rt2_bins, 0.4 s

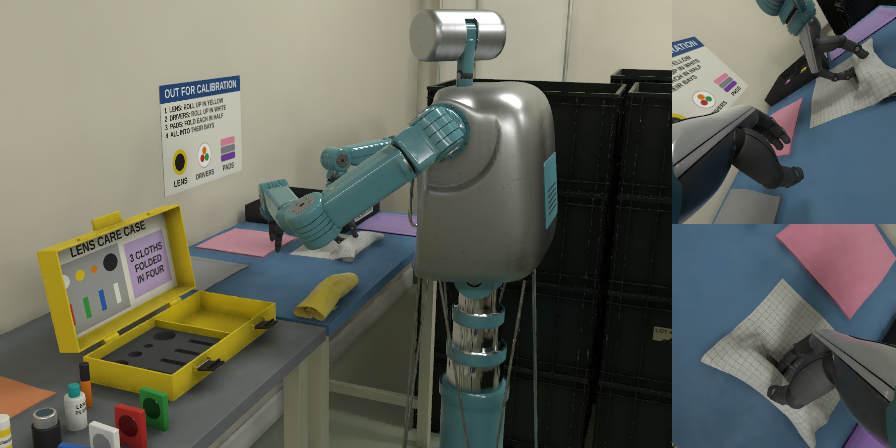R 412 -170 858, -66 1 -76, 76 0 -66, 21, tips 15 28 124, 21 65 125, 4 62 124. L 530 40 887, 13 -22 -97, -51 82 -26, 40, tips 15 -19 124, 21 -74 125, 4 -74 125. Base. Camera -378 1782 1462, 38 -89 -26, -92 -39 1

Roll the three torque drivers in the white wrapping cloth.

0 127 128 128 128 128 128 242 129 132 127 128 125 127 128 126 127 128 128 128 128 128 128 149 128 128 128 128 128 128 128 128 128 128 128 128
